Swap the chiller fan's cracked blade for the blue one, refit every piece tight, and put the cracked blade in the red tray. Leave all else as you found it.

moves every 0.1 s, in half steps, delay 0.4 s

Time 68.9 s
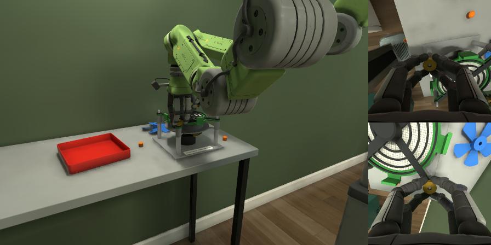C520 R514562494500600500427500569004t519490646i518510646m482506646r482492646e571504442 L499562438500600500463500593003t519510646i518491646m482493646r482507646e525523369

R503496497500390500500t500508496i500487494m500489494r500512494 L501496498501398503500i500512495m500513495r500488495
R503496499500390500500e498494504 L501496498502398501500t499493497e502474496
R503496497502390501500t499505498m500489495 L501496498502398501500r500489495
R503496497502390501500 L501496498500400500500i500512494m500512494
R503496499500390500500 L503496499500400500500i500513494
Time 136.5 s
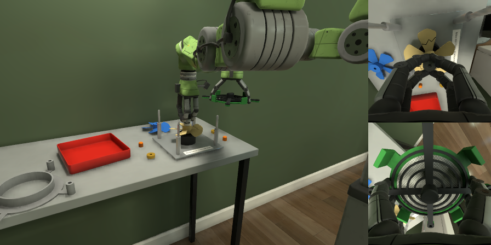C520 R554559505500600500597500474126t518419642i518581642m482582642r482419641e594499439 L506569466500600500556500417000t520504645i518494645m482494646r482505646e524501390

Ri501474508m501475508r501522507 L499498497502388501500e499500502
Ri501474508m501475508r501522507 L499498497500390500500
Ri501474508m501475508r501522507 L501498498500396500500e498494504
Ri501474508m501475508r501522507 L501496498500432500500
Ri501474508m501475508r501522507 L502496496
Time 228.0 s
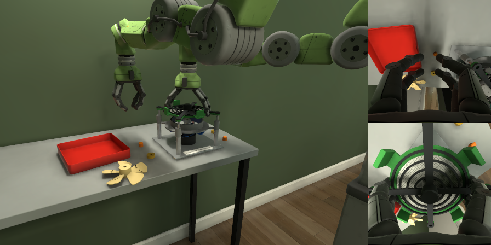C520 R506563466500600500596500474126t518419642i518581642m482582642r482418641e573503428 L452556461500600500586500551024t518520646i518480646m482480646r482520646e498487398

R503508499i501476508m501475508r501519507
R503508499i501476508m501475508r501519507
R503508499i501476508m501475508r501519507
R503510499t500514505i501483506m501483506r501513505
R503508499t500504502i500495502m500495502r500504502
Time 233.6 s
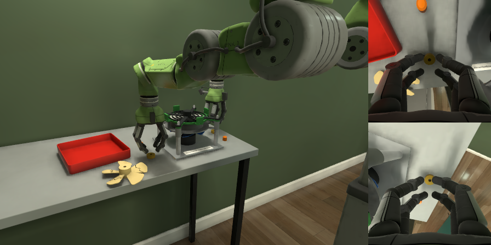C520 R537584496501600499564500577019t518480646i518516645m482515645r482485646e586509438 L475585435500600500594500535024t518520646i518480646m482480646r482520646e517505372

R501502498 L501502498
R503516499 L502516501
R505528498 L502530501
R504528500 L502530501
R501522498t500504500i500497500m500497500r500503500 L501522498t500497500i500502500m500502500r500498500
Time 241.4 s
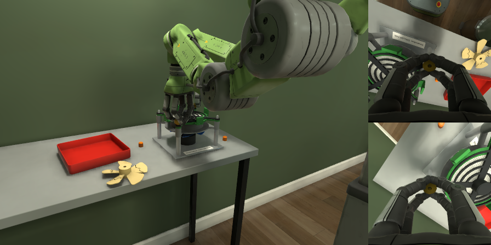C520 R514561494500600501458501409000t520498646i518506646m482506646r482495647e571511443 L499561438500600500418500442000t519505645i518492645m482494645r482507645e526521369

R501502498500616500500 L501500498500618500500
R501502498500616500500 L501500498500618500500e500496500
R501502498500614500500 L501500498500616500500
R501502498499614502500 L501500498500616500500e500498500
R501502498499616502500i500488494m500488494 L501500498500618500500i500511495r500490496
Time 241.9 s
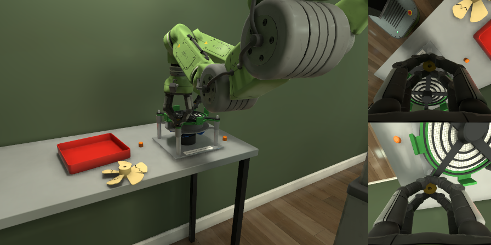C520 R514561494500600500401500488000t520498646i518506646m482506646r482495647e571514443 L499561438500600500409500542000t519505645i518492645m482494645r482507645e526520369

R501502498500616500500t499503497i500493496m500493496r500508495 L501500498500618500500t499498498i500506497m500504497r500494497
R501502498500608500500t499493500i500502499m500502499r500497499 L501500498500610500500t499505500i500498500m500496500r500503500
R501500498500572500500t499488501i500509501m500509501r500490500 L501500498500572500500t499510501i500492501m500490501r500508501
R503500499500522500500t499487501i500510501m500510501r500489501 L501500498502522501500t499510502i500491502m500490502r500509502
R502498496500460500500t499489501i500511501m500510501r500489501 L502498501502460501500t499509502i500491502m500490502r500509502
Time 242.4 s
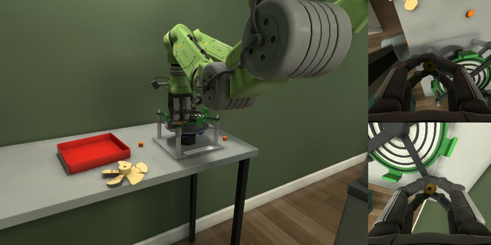C520 R514561494500600500436499577000t520498646i518506646m482506646r482495647e570516444 L499561438500600500490500599000t519505645i518492645m482494645r482507645e525521369

R502498496500412500500t499495500i500507501 L503498499500410500500t500504501i500495501m500495502
R501498498500388500500t499500500i500502500m500501500r500498500 L503498499500386500500t500501500i500499500m500499500r500502500
R503498499500382500500t500502500i500499500r500501500 L501498498500382500500t500499500m500501500r500499500
R503498499500382500500 L501498498500382500500
R503498499500382500500 L503498499500382500500r500499500
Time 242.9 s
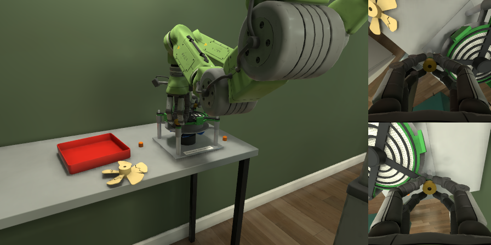C520 R514562494500600500454500589017t519483647i518516646m482516646r482484647e570517444 L498561438500600500512500599017t518517647i518484647m482484646r482516647e526521369

R503498499500382500500 L503500499502384501500
R501498498500382500500 L501500498502384501500
R501498498500382500500 L501498498500382500500
R501498498500382500500 L501498498500382500500
R503500497500382500500 L503498499500384500500e500490500
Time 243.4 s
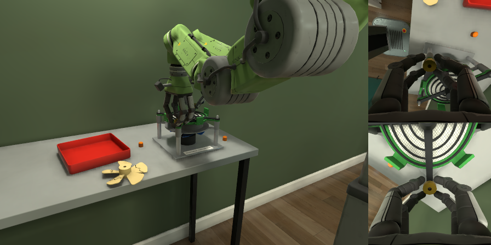C520 R514561494500600500400500506016t518484647i518516646m482516646r482484647e571515443 L498561438500600500420500560017t518516647i518483647m482484646r482516647e526515367

R503498499500382500500 L503500499500382500500
R503498499500384500500 L503498499500382500500e499504502
R503500499500384500500e499496502 L502500496500382500500e499508502
R501498498500382500500e503484499 L501498498502384501500
R501496498502382501500 L501500498500382500500e499502502
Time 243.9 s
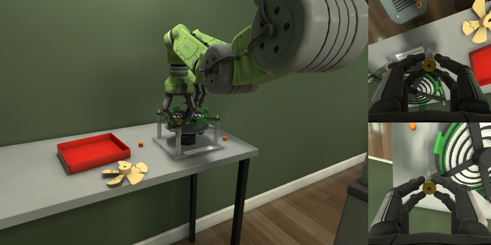C520 R514562493500600500445500416016t518484647i518516646m482516646r482484647e571511443 L498561438500600500408500462017t518516647i518483647m482484646r482516647e526511367

R501498498502382501500 L503498499500382500500
R503504497500382500500e500502500 L501502498500382500500e498510504
R500494500500382500500e498500504 L502496501502382501500e499502502
R503500497500382500500 L503500499502382501500
R503498499500382500500 L501498498500382500500e499500502
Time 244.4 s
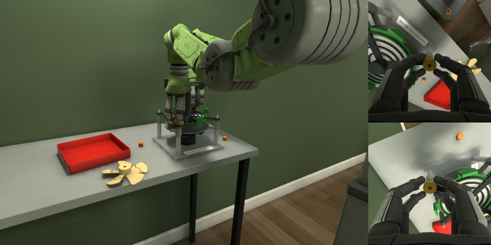C520 R514562493500600500544500410016t518484647i518516646m482516646r482484647e571509443 L498562438500600500486500401017t518516647i518483647m482484646r482516647e526512367

R503498499500382500500 L501498498500382500500
R503498499500382500500 L501498498500382500500e498504504
R501498498500384500500e499492502 L503498499500384500500e499504502
R501498498500384500500e503452499 L503498499502382501500
R501498498499382502500t500503500i500498500m500498500r500503500 L501498498502382501500t500497500i500503500m500502500r500497500e500502500
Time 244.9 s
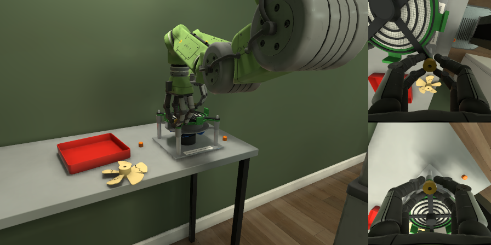C520 R514562494500600500600500493016t518484647i518516646m482516646r482484647e571508443 L498562438500600500579500438017t518516647i518483647m482484646r482516647e526511367

R503498497499382502500t500505500i500495500m500495500r500505500 L501498498502382501500t500494500i500505500m500505500r500495500
R503502497500392500500t500505500e499500502 L502502496500392500500i500505500e498504504
R500494500502430501500t500501500i500501500m500495500r500505500 L503496499500430500500t500494500i500505500m500505500r500495500
R503498499500470500500t500499500i500502500m500495500r500505500 L503500499500470500500t500494500i500505500m500505500r500500499
Rm500501500r500505500 Lt500499500i500501500m500505500r500501500
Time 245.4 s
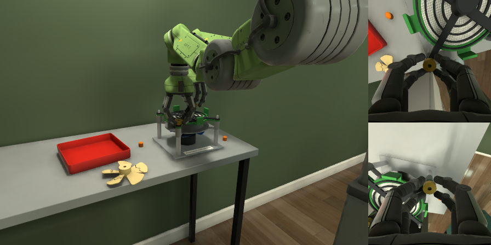C520 R514562493500600500557500582014t518485647i518515646m482516646r482485647e572501442 L498562438500600500593500537014t518515647i518485647m482485646r482515647e526511366

Rr500506500 Lt500497498i500504498m500504498r500496498
R501500498500508500500t500504499i500495499m500495498r500505498 L501500498500508500500t500494497i500509496m500508496r500490497
R501500498500546500500t500506498i500493498m500492498r500506497 L501500498500548500500t500489495i500514494m500512494r500486495
R500498500502590501500t500506498i500492497m500491497r500506496 L501498498500590500500m500512494r500487495
R502498501502614501500i500496498m500494498e499502502 L501498498500612500500t500492496i500511495m500509496r500490496e497526507
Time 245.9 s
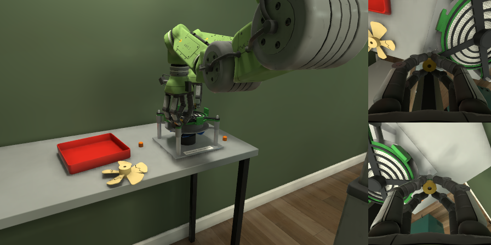C520 R514561494500600500518500598012t518487647i518515647m482511647r482490647e572500442 L499561438500600500570500572005t518510648i518489647m482490647r482512646e527510366

R503496499500618500500t500505498i500495498m500493497r500506497 L503498499500616500500t499492496i500511495m500510495r500489495
R501496498500618500500t500505498i500494498m500492497r500507497 L503498499500618500500m500510496
R501496498500618500500t500506497i500493497m500491496r500508496 L503496499500618500500
R503496499500616500500t500506498i500492497m500490496r500510496 L503496499500618500500
R503496499500618500500t500507497i500491496m500488495r500511495 L501498498500618500500
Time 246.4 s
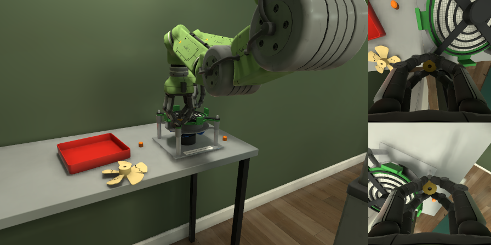C520 R514562494500600500572500570003t519490646i518509645m482508646r482494645e572502442 L498562438500600500598500518000t519506646i518493645m482494645r482507645e526515367

R503496499500618500500 L501498498500618500500
R501496498502618501500i500491496 L503496499500616500500
R503496499500618500500 L503498499500618500500
R503496499500616500500 L503498499500618500500e498502504
R503496499500616500500 L501498498500616500500
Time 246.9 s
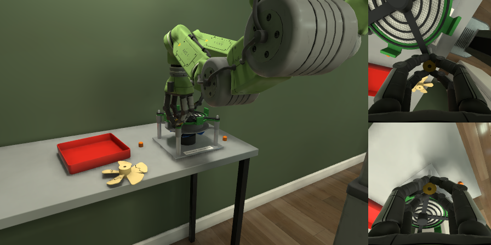C520 R514562494500600500596500473000t519493645i518508645m482507645r482494645e572506443 L498562438500600500565500424000t519506646i518493645m482494645r482507645e526519368

R503496499500618500500 L501498498500616500500e498498504
R503496499500618500500 L501498498500618500500
R503496499500618500500 L501498498499618502500e499496502
R503496499500618500500 L501498498499618502500
R503496499500618500500 L501496498500618500500
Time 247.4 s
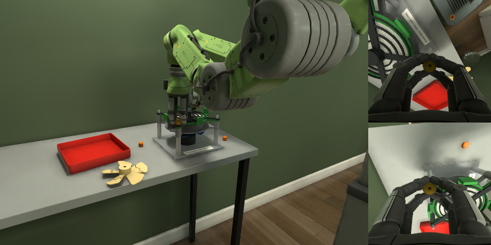C520 R514562493500600500526500403000t519494645i518507645m482507646r482494646e571510443 L498562438500600500468500405000t519506646i518493645m482494645r482507645e526521368

R503496499500618500500 L501496498500618500500e498498504
R503496497500618500500 L501498498500618500500
R503496497500618500500 L501498498500616500500e499496502
R503496497497616501500 L501496498500616500500
R502496496497616501500 L501496498502618501500
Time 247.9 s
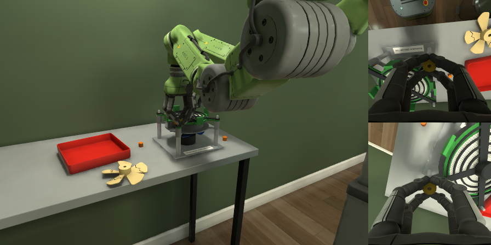C520 R514562494500600500422500437000t519494645i518507645m482507646r482494645e571513443 L498562438500600500400500491000t519505645i518493645m482494645r482507645e526521369

R502496496500618500500 L501498498502618501500e500496500
R502496496500618500500 L501498498500618500500
R502496496500618500500t499505498r500510495 L501498498499618502500t499493497e498492504
R502496496500618500500t499502499i500496498m500495497r500505497 L501498498502618501500t499497498i500507497m500505497r500494497
R502496496500610500500t499495501i500503501m500504500r500496500 L501496498502610501500t499505500i500498500m500497500r500503500
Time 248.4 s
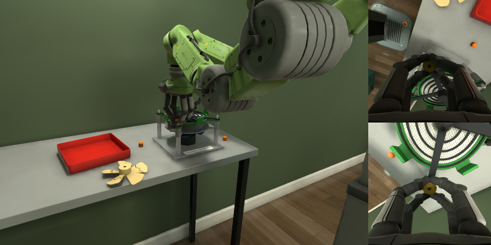C520 R514562494500600500403500525000t519494645i518507645m482505645r482496645e571516443 L499562438500600500434500575000t519505645i518492646m482494645r482507645e526522369

R501496498499572502500t499491502i500508502m500510501r500489501 L501496498500572500500t499510501i500492501m500491501r500508501
R501494498499522502500t499490502i500509502m500510502r500488502 L501496498500522500500t499510501i500491501m500490501r500509501
R501494498500458500500t499491502i500509502m500510502r500488502 L501496498500458500500t500509502i500492501m500490502r500509502
R502498496501410498500t500496501i500505501m500505501 L501498498500410500500t500504500m500492501r500505501
R503500497500388500500t500499500i500501500m500501500r500498500 L503500499500388500500t500501500i500499500m500498500r500501500
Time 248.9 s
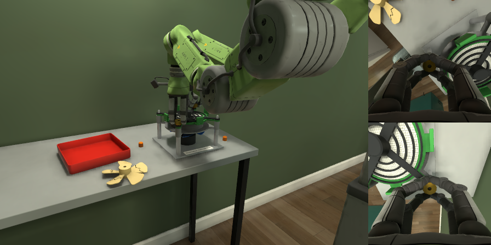C520 R514562494500600500468500595000t519492645i518508645m482507645r482494645e570517444 L499562438500600500526500596000t519508645i518491646m482493645r482508645e526522369

R503500499500382500500t500501500r500501500 L503500499500382500500t500499500m500501500
R503498499500384500500 L503500497500384500500i500501500r500499500
R503498499500382500500i500499500r500502500 L501498498500382500500
R503498499502382501500 L501498498500382500500
R503498499502382501500 L503498499500384500500
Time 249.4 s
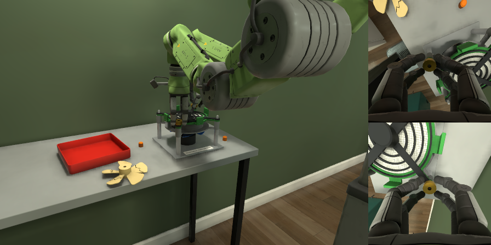C520 R514562493500600500423500563018t518483647i518517647m482517647r482482647e570516444 L498562438500600500471500596018t518517647i518483647m482482647r482517647e526518368

R502500496500382500500 L503498499500384500500
R501498498500384500500 L501498498500382500500e500486500
R501498498500382500500 L501500498500382500500
R503498499500382500500e500492500 L501500498500382500500e499500502
R503500497500382500500 L503500499500382500500
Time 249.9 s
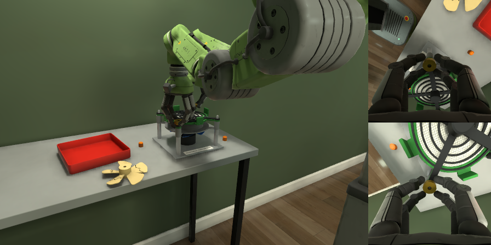C520 R514562494500600500406500465017t518484647i518516647m482516647r482484647e571514443 L499562438500600500403500523017t518516647i518484647m482484647r482516647e526512367

R503498499502382501500 L503498499500382500500e498506504
R501498498502384501500 L503498499500384500500
R501500498500384500500 L501498498500384500500e499504502
R501496498500382500500e497490503 L501498498500382500500e499504502
R503498499500382500500 L501498498500382500500
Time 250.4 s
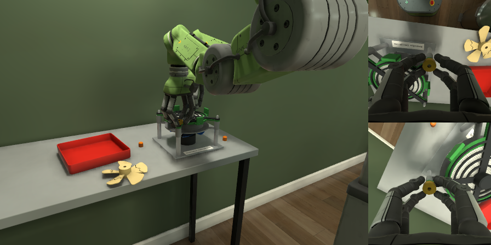C520 R514562493500600500483500401017t518484647i518516647m482516647r482484647e571511443 L498562438500600500431500427017t518516647i518484647m482484647r482516647e526511367

R503498499500382500500 L503500499500382500500e499502502
R503498499502382501500e503464499 L503498499500382500500
R503498499502384501500 L503498499502382501500e499506502
R502498496502384501500 L501498498502384501500
R503502497500382500500 L502502496500384500500e498512504
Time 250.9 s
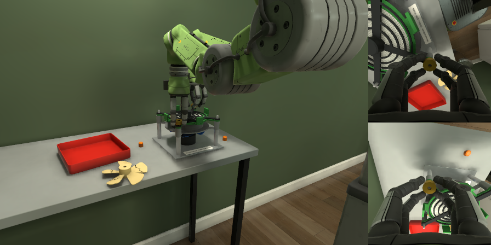C520 R514562494500600500577500436017t518484647i518516647m482516647r482484647e571509443 L498562438500600500528500404017t518516647i518484647m482484647r482516647e526511367

R500494500500382500500 L501496498500382500500
R503498499500384500500 L503500499500382500500e498506504
R501498498500384500500t500504500i500497500m500497500r500503500e500496500 L503500499500382500500t500497500i500503500m500503500r500497500e498504504
R503500499500382500500t500506500i500495500m500494500r500506500 L501498498500382500500t500494500i500505500m500505500r500495500
R501498498500388500500t500506500i500495500 L501498498500390500500i500505500m500505500r500495500e499496502
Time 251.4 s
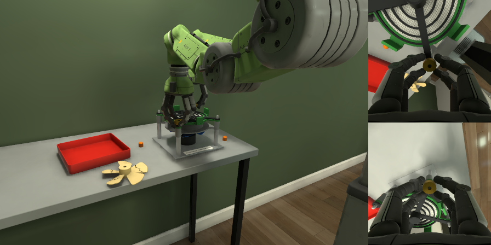C520 R514562494500600500594500534017t518484647i518516647m482516647r482484647e572503442 L498561438500600500597500475017t518516647i518484647m482484647r482516647e526511366

R503498497500428500500t500507500i500494500m500494500r500506500 L501498498500430500500t500494500i500505500m500505500r500495500
Rt500506500i500494500m500499500r500506500 L503498499500470500500t500494500i500505500m500505500r500498500
R503498499t500501499i500499499r500506499 Lt500499500i500500499m500505500r500501500
Rt500504498i500496498m500496498r500504498 Lt500497498i500504498m500503498r500496498
R503500499500508500500t500507496i500491496m500490496r500508496 L501498498500510500500t500494497i500509496m500508496r500491496
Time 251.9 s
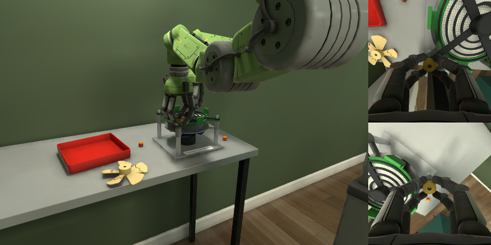C520 R514562494500600500523500597007t518489647i518512647m482512647r482489647e572501442 L498562438500600500574500567007t518511647i518488647m482488647r482512647e526511367

R502498501500546500500t500510495i500486494m500486494r500512494 L503498499500548500500t500492496i500511495m500509495r500488495
R503498499500588500500t499508497i500489496m500488496r500509496 L503498499501588503500i500511496r500489496
R503496499500612500500i500491496m500491496r500509496 L503498499502612501500
R501496498502618501500t499507498i500491496m500490496r500509496e497506503 L501496498500618500500t499494497i500510496m500509496r500491496e496522509
R501498498502618501500t499508497i500489495m500489495r500511495 L501496498500618500500t499493497i500511496m500510496r500490496
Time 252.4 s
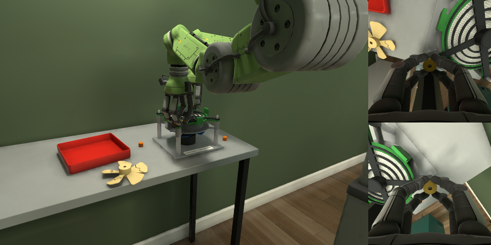C520 R514562493500600500523500597001t519493646i518509647m482510647r482492646e572502442 L498562438500600500574500568003t519509647i518490646m482492646r482510646e526511367

R503496499500618500500t499508496i500488494m500488494r500512494 L503496499500618500500i500511495m500510495r500489495
R503496499499618502500t499508496m500488495 L503496499500616500500
R503498499500618500500 L503496499500616500500t499493497m500511495
R503496497500618500500 L503496499500618500500
R503496497500616500500 L503496499500618500500
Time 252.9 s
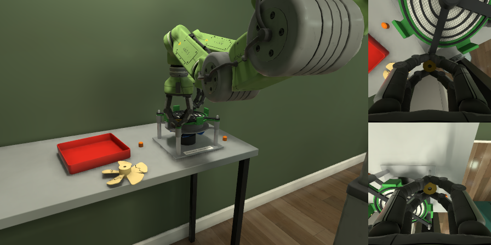C520 R514562494500600500594500534000t519495646i518507646m482507646r482494646e572505442 L498562438500600500597500476000t519506646i518493646m482494645r482507645e526517367

R503496499500618500500 L501496498500618500500
R501496498500618500500 L503496499500618500500
R502496496500618500500 L503496499500618500500e498500504
R503496497500616500500 L501496498500618500500
R503496499500618500500 L501496498500618500500e500492500
